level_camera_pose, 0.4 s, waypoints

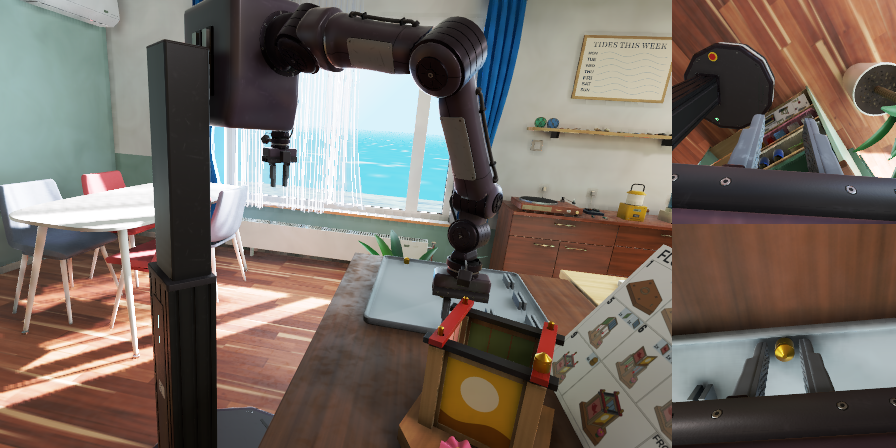R 283 400 744, 0 100 0, -98 0 22, 29. L -184 205 1313, 0 100 0, 77 0 64, 36. Base. Camera 422, 2 25 97, 100 -7 0
R571600436500600500402500522029 L454551578500600500577500564036 B500500500

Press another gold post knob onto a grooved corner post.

R571600436500600500402500522008
